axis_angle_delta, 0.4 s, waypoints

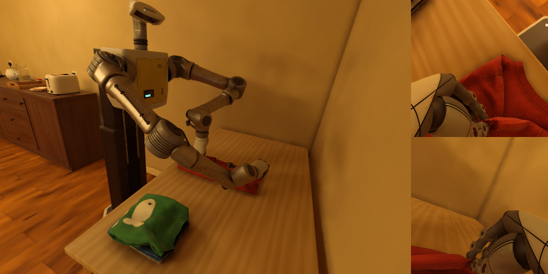R 700 82 795, 1 59 -81, 41 74 54, 0, tips 19 49 132, 30 59 136, 6 59 136, -11 53 131. L 407 41 817, 0 64 -77, -10 77 63, 0, tips 18 -49 132, 24 -63 136, 6 -59 135, -11 -55 132. Base. Camera 777 -768 1313, -37 84 -39, 90 43 8

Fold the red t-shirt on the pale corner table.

right position: 0.1 0.1 -0.4; thumb: 0.2 2.3 -1.2; index: -0.8 -1.8 -0.9; middle: 0.0 -1.0 -0.5; ring: 0.0 0.0 0.0
left position: 0.0 -1.0 -0.9; thumb: 0.2 -2.1 -1.0; index: -0.3 2.0 -0.8; middle: 0.0 0.7 -0.3; ring: 0.0 0.0 0.0
base: 0.0 0.0 0.0
